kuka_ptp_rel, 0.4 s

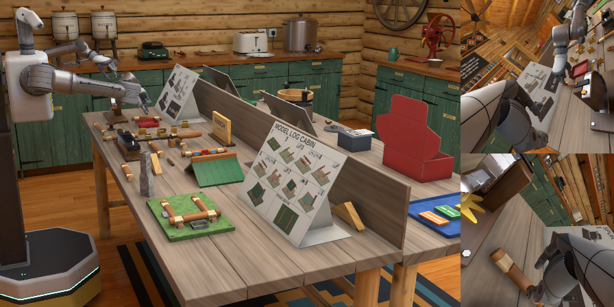R joints 78 5 -80 81 37 -56 28, 630 277 55, 38 -9 -92, 34 94 5, 20, tips 14 26 134, 17 77 136, 7 47 80, -11 44 71. L joints -27 83 38 110 118 -51 -49, 502 562 201, 41 -7 -91, -63 69 -34, 21, tips 14 -25 134, 16 -77 135, 6 -47 81, -11 -44 71. Torso joints 648. Base. Camera 25 -2426 729, 36 88 -32, 93 -38 0

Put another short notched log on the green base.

R: PTP_REL {A1 -0.40, A2 -0.20, A3 -0.22, A4 -0.42, A5 -0.38, A6 0.34, A7 -0.01}
R: GRIP(19.6)
L: GRIP(21.0)
